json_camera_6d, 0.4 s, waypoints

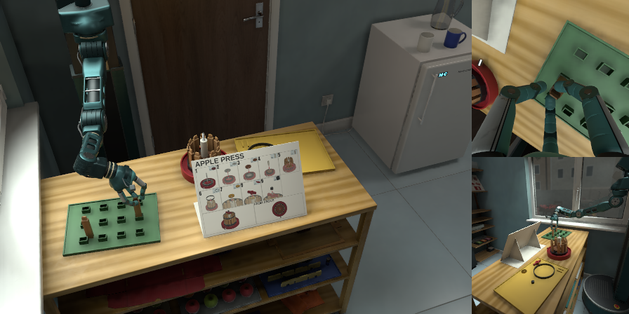R -362 152 1700, 34 67 66, -92 37 10, 16, tips 0 -16 152, 14 8 152, -15 8 152. Base. Camera 1344, -1 -76 -65
{"arm": {"position": [-0.362, 0.152, 1.700], "rotation": [0.175, 0.642, -0.746, -0.924, 0.369, 0.101], "gripper": 0.016, "thumb": [0.000, -0.016, 0.152], "index": [0.014, 0.008, 0.152], "middle": [-0.015, 0.008, 0.152]}, "base": [0.000, 0.000, 0.000]}

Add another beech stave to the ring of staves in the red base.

{"arm": {"position": [-0.362, 0.152, 1.700], "rotation": [0.175, 0.642, -0.746, -0.924, 0.369, 0.101], "gripper": 0.004, "thumb": [0.000, -0.011, 0.152], "index": [0.009, 0.005, 0.152], "middle": [-0.009, 0.005, 0.152]}, "base": [0.000, 0.000, 0.000]}
